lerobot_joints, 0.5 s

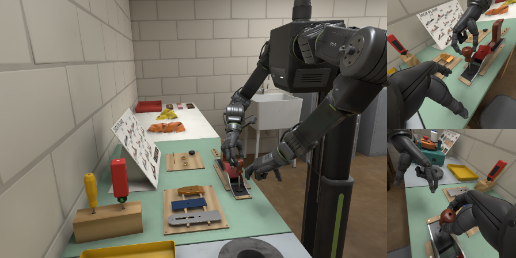R joints 30 21 -78 111 31 -54 38, 288 120 975, -30 23 -93, 63 77 -1, 30, tips 13 17 104, 20 59 105, 5 60 105, -9 36 47, -18 35 43. L joints 68 86 -142 132 -47 -24 128, 221 233 966, -11 -36 -93, -96 28 0, 81, tips 12 11 103, 20 -88 105, 5 -89 105, -8 -34 55, -18 -32 50. Torso joints 924. Base. Camera 420 1017 1357, 4 -96 -27, -100 -3 -3
{"right_j1.pos": 29.6, "right_j2.pos": 20.5, "right_j3.pos": -77.8, "right_j4.pos": 110.6, "right_j5.pos": 31.1, "right_j6.pos": -54.1, "right_j7.pos": 37.9, "right_grip.pos": 37, "right_thumb_x.pos": 12.6, "right_thumb_y.pos": 17.2, "right_thumb_z.pos": 104.3, "right_index_x.pos": 19.7, "right_index_y.pos": 59.1, "right_index_z.pos": 105.1, "right_middle_x.pos": 4.8, "right_middle_y.pos": 60.3, "right_middle_z.pos": 105.1, "right_ring_x.pos": -8.9, "right_ring_y.pos": 35.9, "right_ring_z.pos": 46.8, "right_little_x.pos": -18.5, "right_little_y.pos": 35.1, "right_little_z.pos": 42.9, "left_j1.pos": 67.7, "left_j2.pos": 86.4, "left_j3.pos": -142.1, "left_j4.pos": 132.2, "left_j5.pos": -46.6, "left_j6.pos": -23.9, "left_j7.pos": 127.9, "left_grip.pos": 100, "left_thumb_x.pos": 12.3, "left_thumb_y.pos": 10.9, "left_thumb_z.pos": 103.1, "left_index_x.pos": 19.8, "left_index_y.pos": -88.1, "left_index_z.pos": 104.7, "left_middle_x.pos": 5.4, "left_middle_y.pos": -89.4, "left_middle_z.pos": 105.3, "left_ring_x.pos": -8.2, "left_ring_y.pos": -33.6, "left_ring_z.pos": 55.5, "left_little_x.pos": -18.1, "left_little_y.pos": -32.5, "left_little_z.pos": 50.2, "t1.pos": 923.8, "forward.pos": 0.0, "left.pos": 0.0, "turn_left.pos": 0.0}

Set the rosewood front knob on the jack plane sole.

{"right_j1.pos": 29.0, "right_j2.pos": 20.4, "right_j3.pos": -78.2, "right_j4.pos": 109.1, "right_j5.pos": 30.8, "right_j6.pos": -52.7, "right_j7.pos": 37.2, "right_grip.pos": 18, "right_thumb_x.pos": 13.1, "right_thumb_y.pos": 26.5, "right_thumb_z.pos": 102.4, "right_index_x.pos": 18.9, "right_index_y.pos": 54.0, "right_index_z.pos": 104.2, "right_middle_x.pos": 4.9, "right_middle_y.pos": 56.9, "right_middle_z.pos": 104.0, "right_ring_x.pos": -9.1, "right_ring_y.pos": 36.1, "right_ring_z.pos": 46.5, "right_little_x.pos": -17.9, "right_little_y.pos": 34.4, "right_little_z.pos": 43.7, "left_j1.pos": 67.7, "left_j2.pos": 86.4, "left_j3.pos": -142.1, "left_j4.pos": 132.2, "left_j5.pos": -46.7, "left_j6.pos": -23.8, "left_j7.pos": 128.0, "left_grip.pos": 100, "left_thumb_x.pos": 12.4, "left_thumb_y.pos": 10.1, "left_thumb_z.pos": 103.4, "left_index_x.pos": 19.9, "left_index_y.pos": -89.2, "left_index_z.pos": 104.6, "left_middle_x.pos": 5.4, "left_middle_y.pos": -88.7, "left_middle_z.pos": 105.2, "left_ring_x.pos": -8.3, "left_ring_y.pos": -33.7, "left_ring_z.pos": 55.1, "left_little_x.pos": -17.9, "left_little_y.pos": -32.5, "left_little_z.pos": 50.1, "t1.pos": 923.8, "forward.pos": 0.0, "left.pos": 0.0, "turn_left.pos": 0.0}
